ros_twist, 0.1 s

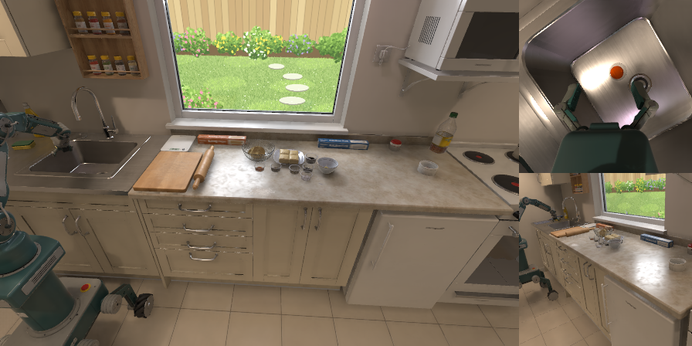R 622 188 959, 28 50 -82, 87 -50 0, 70. Base. Camera -545 -970 1668, 83 3 -56, 5 -100 1

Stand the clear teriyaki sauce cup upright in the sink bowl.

twist: {linear: {x: -0.113, y: 0.019, z: 0.094}, angular: {x: 0.00, y: 0.00, z: 0.00}}
gripper: {position: 0.070}
cmd_vel: {linear: {x: 0.000, y: 0.000}, angular: {z: 0.00}}
